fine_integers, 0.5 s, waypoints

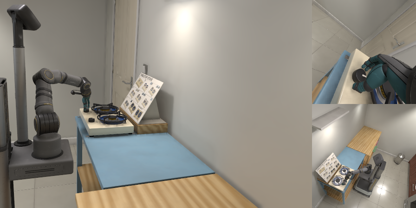R 313 473 88, 1 -2 -100, 34 94 -2, 48, tips 13 9 105, 18 69 105, 3 70 105. Base. Camera 44 -1400 605, 37 90 -24, 93 -37 7
31334,47340,8814,5380,30838,-361,4777,1269,935,10455,1761,6927,10515,322,7018,10533,0,0,0

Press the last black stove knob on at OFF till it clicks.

31356,47323,8520,5385,30831,-345,3719,1258,1508,10452,1763,6432,10515,323,6466,10534,-2,-20,1
